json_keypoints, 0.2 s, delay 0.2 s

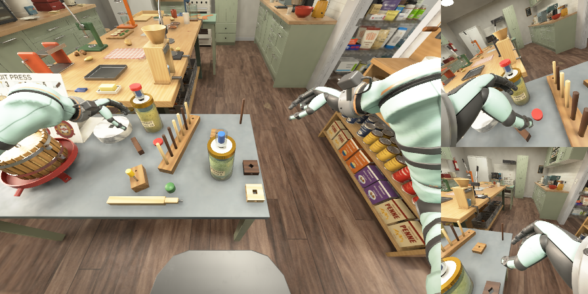R 478 -194 296, 17 62 -76, 97 -26 0, 19, tips 13 18 104, 13 61 105, 6 36 62. L 547 330 211, 19 -40 -90, -97 -23 -10, 61, tips 13 -2 105, 20 -76 106, 5 -76 106. Base. Head 0 42. Camera 154 0 540, 63 0 -77, 0 -100 0
{"right": {"points": [456.9, -268.7, 387.4, 458.9, -188.9, 295.8, 496.2, -199.0, 295.9], "thumb": [12.6, 17.6, 104.2], "index": [12.8, 61.5, 105.3], "middle": [5.5, 36.3, 62.1]}, "left": {"points": [525.0, 377.0, 318.8, 508.2, 320.3, 206.8, 586.8, 338.8, 215.1], "thumb": [12.7, -2.2, 104.5], "index": [20.4, -75.8, 105.5], "middle": [5.3, -76.2, 105.6]}, "base": [0.0, 0.0, 0.000], "head": [-0.001, 0.732]}

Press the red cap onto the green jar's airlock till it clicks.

{"right": {"points": [443.2, -349.6, 400.0, 468.3, -274.6, 307.6, 501.2, -295.8, 307.6], "thumb": [12.7, 17.4, 104.3], "index": [12.8, 60.8, 105.2], "middle": [5.5, 36.8, 61.6]}, "left": {"points": [561.0, 354.1, 282.0, 531.8, 322.3, 162.9, 612.4, 319.4, 171.5], "thumb": [12.2, -2.3, 104.5], "index": [20.4, -76.0, 105.5], "middle": [5.3, -76.4, 105.6]}, "head": [-0.003, 0.731]}
